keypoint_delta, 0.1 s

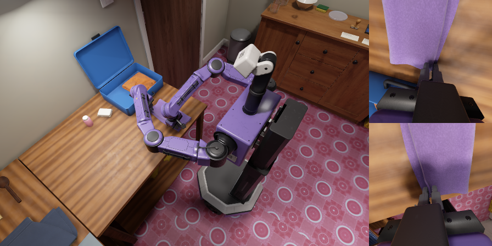R -78 1060 687, 12 98 16, 59 -20 78, 10. L -254 1061 818, 13 98 16, -61 21 -76, 11. Base. Camera 1085, -3 83 55, 100 3 0

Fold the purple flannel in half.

R498499498493503491508498510 L499499499493503490508498509 B500500500
